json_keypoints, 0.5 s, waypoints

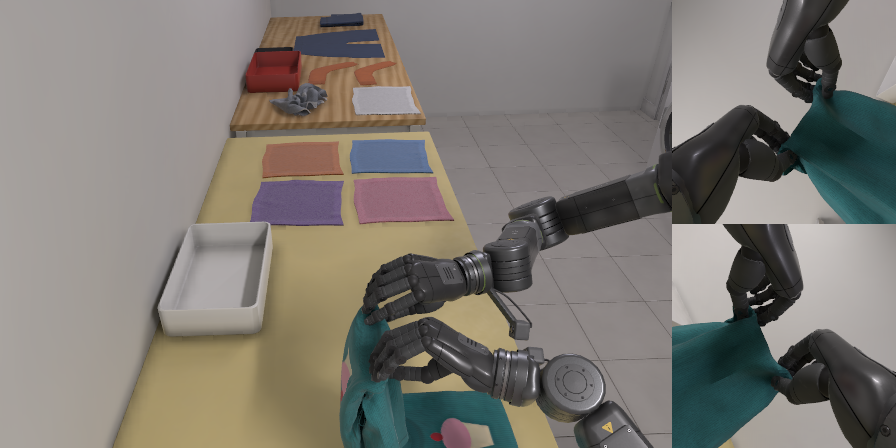R 605 -46 274, 86 0 -51, 43 54 73, 1, tips 19 41 124, 22 59 127, 3 56 127, -13 48 122, -28 50 109. L 603 62 275, 86 0 -51, -44 53 -73, 0, tips 21 -43 123, 22 -61 127, 5 -55 126, -13 -49 122, -28 -51 109. Base. Camera 661 573 823, 0 -85 -53, -100 2 -3
{"right": {"points": [501.6, -46.0, 335.7, 600.0, -51.3, 266.4, 609.2, -39.9, 281.9], "thumb": [18.9, 41.2, 124.0], "index": [22.3, 59.4, 127.1], "middle": [3.4, 56.0, 126.6], "ring": [-12.7, 47.9, 122.0], "little": [-28.0, 50.1, 108.9]}, "left": {"points": [500.1, 61.2, 336.4, 598.8, 66.8, 267.6, 607.6, 56.2, 282.2], "thumb": [21.2, -42.9, 122.7], "index": [22.3, -60.9, 127.2], "middle": [4.7, -55.0, 125.7], "ring": [-12.8, -48.9, 122.0], "little": [-27.7, -51.0, 109.4]}, "base": [0.0, 0.0, 0.000]}

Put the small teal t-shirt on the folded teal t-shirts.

{"right": {"points": [324.8, -45.9, 166.7, 442.8, -51.0, 143.3, 444.9, -40.3, 160.0], "thumb": [17.0, 57.4, 117.5], "index": [19.9, 44.1, 122.1], "middle": [4.2, 48.6, 123.1], "ring": [-12.7, 47.7, 121.9], "little": [-27.9, 50.1, 108.9]}, "left": {"points": [324.4, 59.9, 167.2, 442.3, 65.9, 143.8, 444.5, 55.4, 160.7], "thumb": [20.7, -73.7, 104.9], "index": [19.2, -33.9, 115.6], "middle": [5.1, -44.5, 120.5], "ring": [-12.8, -48.8, 122.0], "little": [-27.7, -50.0, 109.4]}}
